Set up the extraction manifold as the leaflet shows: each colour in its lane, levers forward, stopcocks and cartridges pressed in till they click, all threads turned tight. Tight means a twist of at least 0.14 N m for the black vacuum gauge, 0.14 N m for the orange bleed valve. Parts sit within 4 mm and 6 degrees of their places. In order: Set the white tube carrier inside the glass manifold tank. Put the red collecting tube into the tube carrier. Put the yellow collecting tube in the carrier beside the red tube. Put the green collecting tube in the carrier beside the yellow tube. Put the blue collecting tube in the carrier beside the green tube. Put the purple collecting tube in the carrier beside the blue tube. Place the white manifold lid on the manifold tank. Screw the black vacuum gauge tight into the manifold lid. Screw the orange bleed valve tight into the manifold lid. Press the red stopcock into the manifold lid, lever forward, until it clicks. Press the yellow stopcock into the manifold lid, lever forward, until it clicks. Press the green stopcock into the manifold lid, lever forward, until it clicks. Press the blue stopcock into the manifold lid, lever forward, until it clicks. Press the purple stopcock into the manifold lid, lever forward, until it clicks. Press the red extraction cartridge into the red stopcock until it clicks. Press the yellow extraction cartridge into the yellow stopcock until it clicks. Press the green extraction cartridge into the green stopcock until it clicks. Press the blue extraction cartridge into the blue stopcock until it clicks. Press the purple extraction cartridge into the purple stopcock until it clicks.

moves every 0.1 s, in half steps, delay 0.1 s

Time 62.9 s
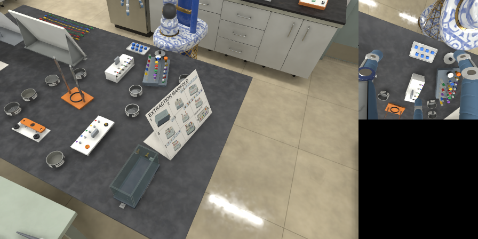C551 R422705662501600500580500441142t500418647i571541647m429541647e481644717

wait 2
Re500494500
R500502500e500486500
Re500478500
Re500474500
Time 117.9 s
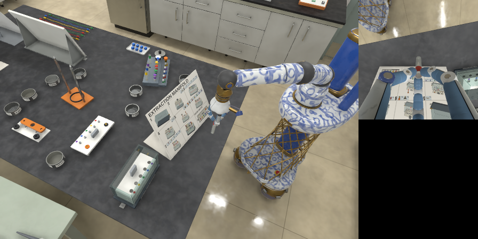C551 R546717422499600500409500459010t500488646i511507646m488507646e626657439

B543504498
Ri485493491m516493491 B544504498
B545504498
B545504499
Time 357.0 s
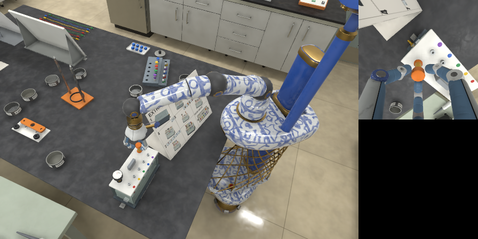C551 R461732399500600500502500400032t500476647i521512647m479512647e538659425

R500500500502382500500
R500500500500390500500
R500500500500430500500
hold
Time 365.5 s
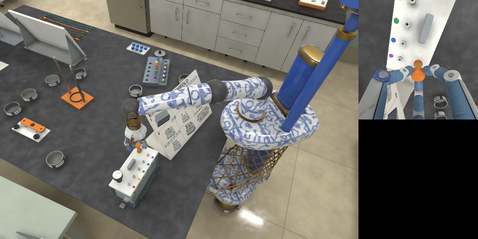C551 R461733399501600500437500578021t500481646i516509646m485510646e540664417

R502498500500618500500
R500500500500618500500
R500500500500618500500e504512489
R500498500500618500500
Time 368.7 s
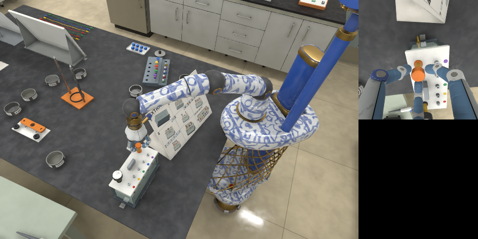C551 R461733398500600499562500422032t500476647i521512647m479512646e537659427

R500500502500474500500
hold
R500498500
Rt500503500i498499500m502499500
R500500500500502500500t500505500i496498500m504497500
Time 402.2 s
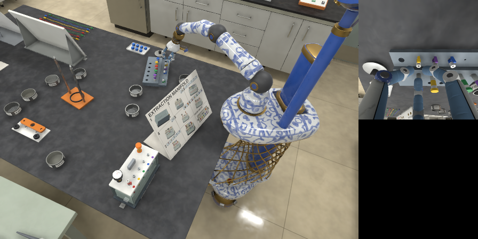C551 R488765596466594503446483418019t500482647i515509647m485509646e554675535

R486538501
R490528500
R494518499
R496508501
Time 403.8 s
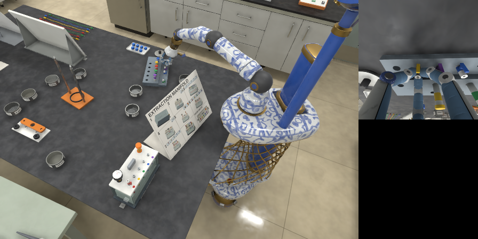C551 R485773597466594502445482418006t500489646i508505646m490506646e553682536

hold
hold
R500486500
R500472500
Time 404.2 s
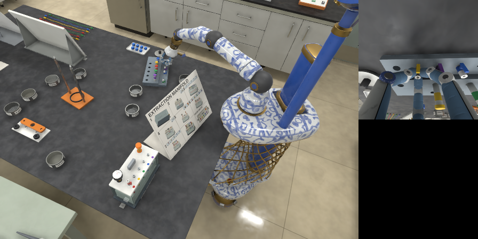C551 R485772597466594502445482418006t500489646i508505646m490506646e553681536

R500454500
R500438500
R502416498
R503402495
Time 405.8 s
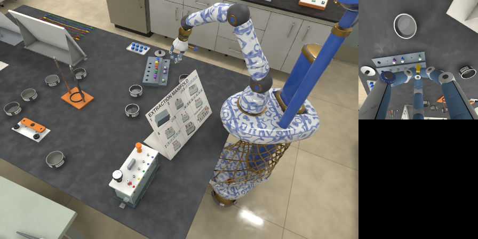C551 R504727546481598502432488427006t500489646i509505646m490506645e569626496

R497488398498506488500
R471494402498508488500
R439498415496508489500
R417500434496508489500
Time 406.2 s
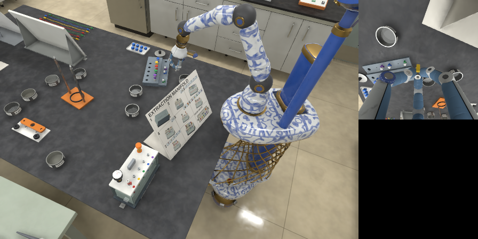C551 R499725526488599501428492431006t500489646i509505646m490506645e567624487

R403502449498508488500
R399500456498508490500
R399500458498508492500
R402500461499506494500
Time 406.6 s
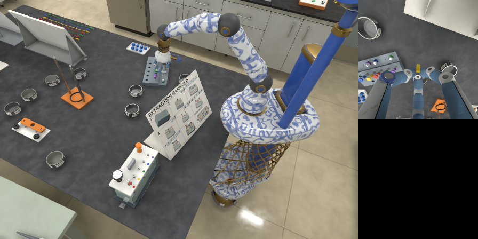C551 R478726515497600500423498436006t500489646i509505646m490506645e551635485

R418500470499504496500
R443500479500504498500
R471500490
hold
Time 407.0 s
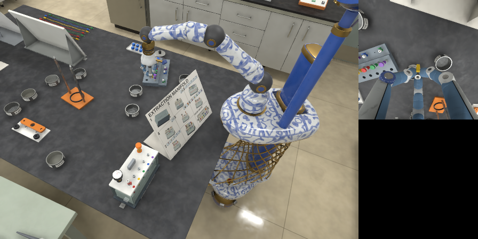C551 R465726510500600500421500438006t500489646i509505646m490506645e541646485

R500500500500500500500
R500500500500500500500
hold
B500500501
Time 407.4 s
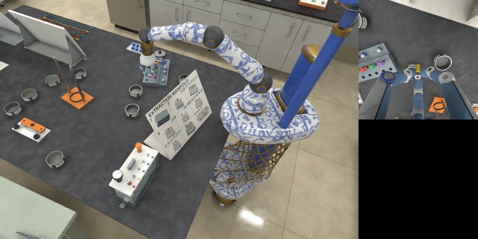C551 R465726510500600500421500438006t500489646i509505646m490506645e541646485

R500498502 B505506510
B513517527
Ri481486485m520486485 B521527544
B525533554
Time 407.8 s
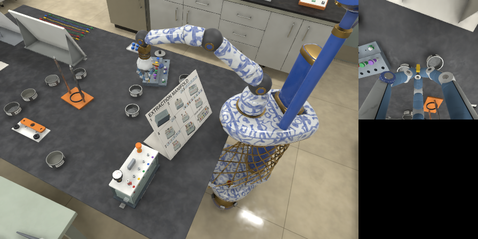C551 R459726491500600500426500432006t500489646i509505646m490506645e536646471

B525534555
B522529548
B515520533
B507509514
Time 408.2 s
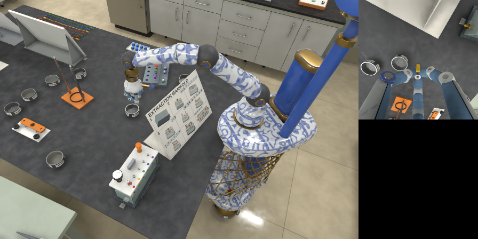C551 R451726455500600501436501423006t500489646i509505646m490505645e531646446

hold
hold
hold
hold
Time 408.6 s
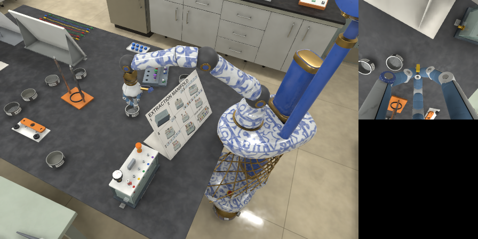C551 R451726454500600500437500423006t500489646i509505646m490505645e530646445

hold
hold
hold
R509480492500502500500
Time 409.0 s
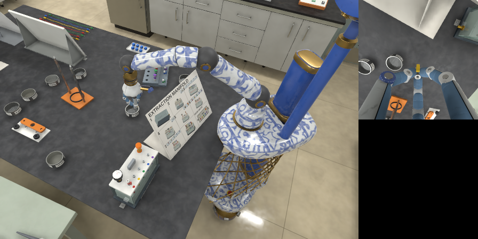C551 R451726454500600500437500423006t500489646i509505646m490505645e530646445

R517456484
R527430474502504502500
R535414464502506502500
R542408458500506502500
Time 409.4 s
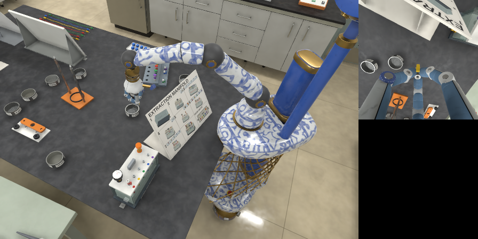C551 R456712449499600501434500425006t500489646i509505646m490505645e538638443

R547414453500506502500
R555434441502506502500
R564458427502506502500
R566480417500506502500
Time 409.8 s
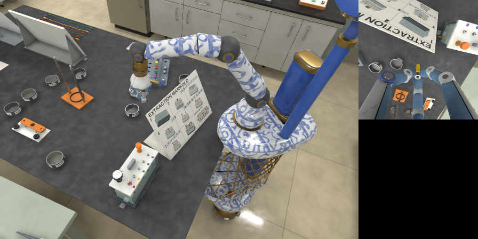C551 R468698437496600503431499428006t500489646i509504646m490505645e551627438

R561494412500506500500m519487486
R545506405500508500500
R526516399502508502500
R503528397500506502500
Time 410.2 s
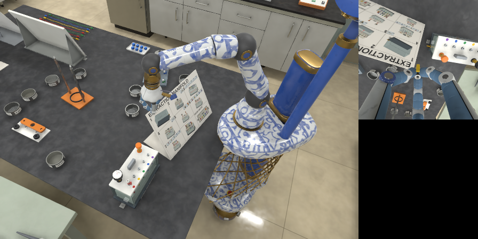C551 R478699416495600504427499432006t500489646i509504646m490505645e560624432

R485536397500506502500
R471542402500506502500
R466544405500506502500
R460546408499506504500
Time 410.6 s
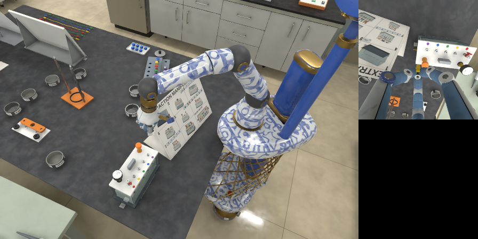C551 R473707395494600506424499435006t500489646i509504646m490505645e551632422

R456546409499506504500
R456546409501506504500
R457550411501504504500
R461562422499504504500
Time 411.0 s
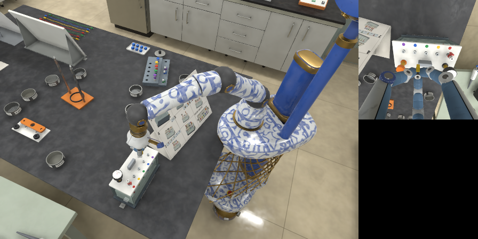C551 R464718375493599507421499438006t500489646i509504646m490505645e540648410

R466570436499504504500
R477566460
R488556484
R495530497
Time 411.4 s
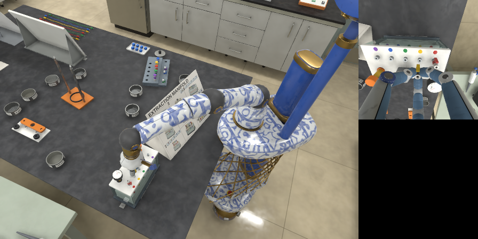C551 R459732366491599508420498440006t500489646i509504646m490505645e534663403

R498510500
Rt499519489i481487486
hold
hold
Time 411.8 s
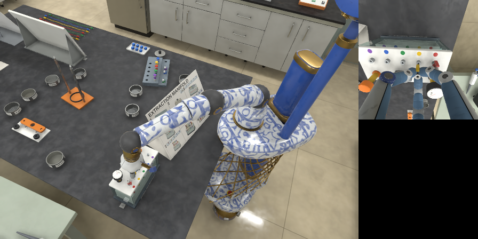C551 R459733366491599507420497440006t500489646i509503645m490506645e534663403

Rt499519489m518485487
R500502500497504496500
R500508500496512491500
R498514500496512491500
R498516500
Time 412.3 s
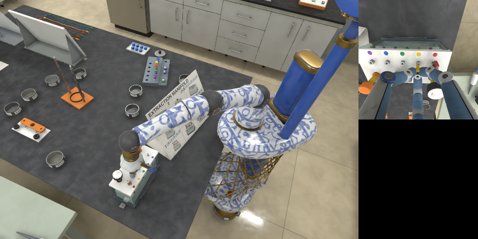C551 R459734366495600506417499444006t500489646i509503645m489504646e532667404

R502512500500502498500t499519488i480489486m520488486
R502512500
R500512500
hold
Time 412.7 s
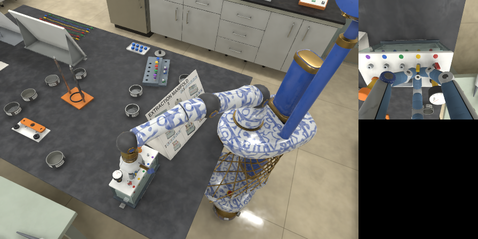C551 R459736366496600505416500446005t500489645i509504645m489504645e531668404

hold
R498504500
R500496500
R500488502
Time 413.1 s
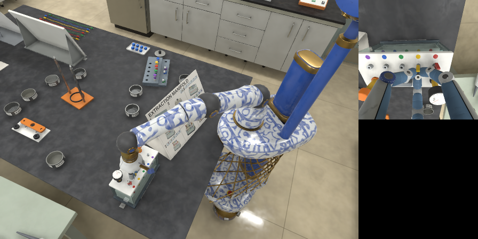C551 R459736366497600505416500446005t500489645i509504646m489504645e531668404

R500484502
R500488500
hold
R500498500m521488486
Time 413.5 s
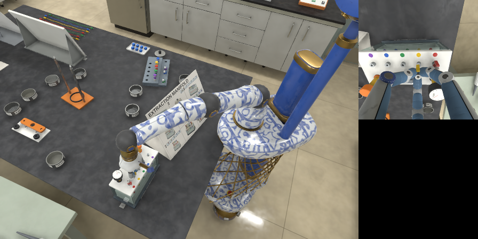C551 R459734366497600505416500446006t500489645i509504646m489504645e531668404

hold
R500500500498500502500
R500506500495496505500
R502510502492494510500
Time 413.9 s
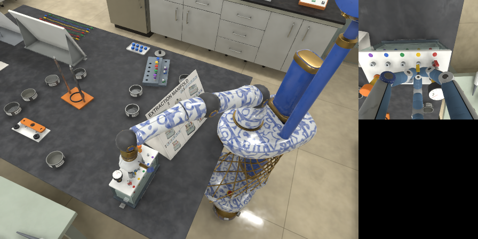C551 R459734366496600504416499445006t500490645i509504646m489505646e532665405

R502512502493496508500t499518489m521488485
R502512500
R500512500
R500512500t499518489i479490485
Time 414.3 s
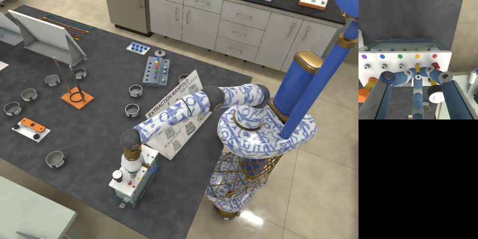C551 R459737366492600501418494444006t500490645i510504646m490505646e534660405

hold
hold
hold
R498502500500506500500
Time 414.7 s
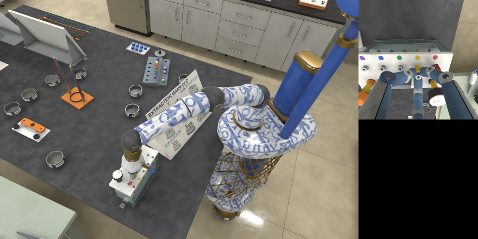C551 R459737366492600501418493444006t500490645i509504646m490505646e534660405

R498502500500512500500t499517490
R498502500500510500500
hold
hold
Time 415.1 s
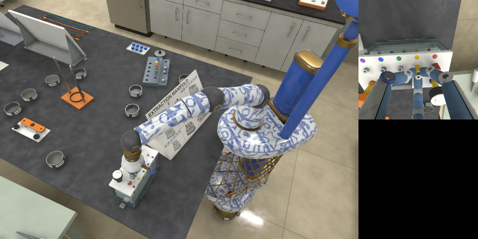C551 R459737366492600501415493449006t500490645i509504646m490505646e534661405

R500508500
R500514500t499517490i478490486
R498518500
R498522500
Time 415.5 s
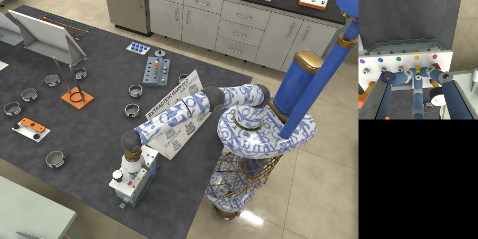C551 R459738366491600501415493449005t500490645i509504645m490505645e534661405

R498522500
Rt500516491i478488484m522488485
hold
hold
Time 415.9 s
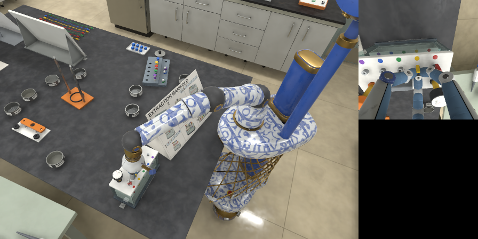C551 R459738366491600501415493449005t500490645i509504645m490506645e534661405

R498510500
R498502500t500512493i483491489m516489489
R498500500t500504498i494497497m506496497
R498500500t500500499i500501500m499500500
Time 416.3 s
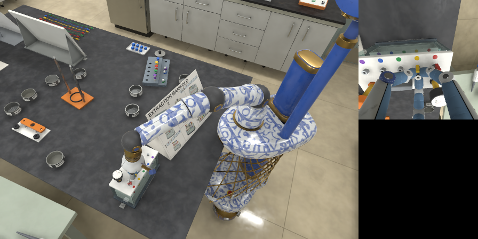C551 R459738366492600501415493449006t500489645i509504645m490507645e534661405

R498498500t500499500i500501500m499501500
R498496500
R500484500i499500499
R502470502t500499499i501501499m499501500
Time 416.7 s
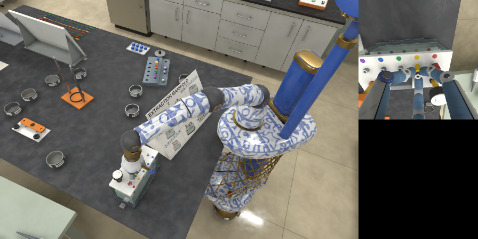C551 R459736366492600501414493449010t500486646i511505646m489508646e534661405

R503450505
R505436513i502502500m498501500
R508430537500498502500t500498501i503502501m498501500
R512430565501496504500i503502501m497500500
